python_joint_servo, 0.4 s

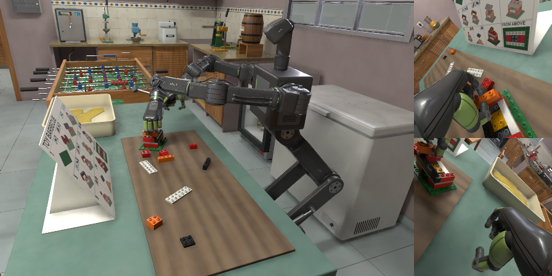R joints 95 52 -90 119 61 -75 65, 488 -175 88, 1 -1 -100, 99 10 0, 27, tips 16 18 106, 17 76 108, 6 43 74, -10 40 66, -21 39 60. L joints 96 -1 -99 49 68 -106 118, 609 79 76, 0 1 -100, -30 -95 -1, 4, tips 17 -32 107, 19 -59 109, 6 -45 63, -10 -43 56, -22 -42 51. Torso joints 345. Base. Camera 606 1221 581, -19 -89 -42, -98 19 4
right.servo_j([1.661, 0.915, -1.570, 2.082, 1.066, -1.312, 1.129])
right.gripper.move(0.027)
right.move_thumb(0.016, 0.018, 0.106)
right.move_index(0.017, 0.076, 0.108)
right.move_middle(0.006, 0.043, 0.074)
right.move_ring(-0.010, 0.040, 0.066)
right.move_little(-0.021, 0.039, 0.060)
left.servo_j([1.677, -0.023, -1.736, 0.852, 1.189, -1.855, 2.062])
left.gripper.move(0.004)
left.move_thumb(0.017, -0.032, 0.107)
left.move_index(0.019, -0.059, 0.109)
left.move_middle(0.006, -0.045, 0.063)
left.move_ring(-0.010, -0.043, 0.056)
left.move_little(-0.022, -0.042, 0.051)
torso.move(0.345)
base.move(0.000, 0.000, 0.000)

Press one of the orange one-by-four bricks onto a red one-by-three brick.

right.servo_j([1.661, 0.914, -1.570, 2.081, 1.066, -1.312, 1.129])
right.move_thumb(0.016, 0.017, 0.106)
right.move_middle(0.006, 0.044, 0.074)
left.servo_j([1.665, -0.005, -1.738, 0.882, 1.182, -1.849, 2.079])
left.gripper.move(0.000)
left.move_thumb(0.017, -0.036, 0.105)
left.move_index(0.020, -0.051, 0.105)
left.move_middle(0.007, -0.045, 0.063)
left.move_little(-0.021, -0.041, 0.052)
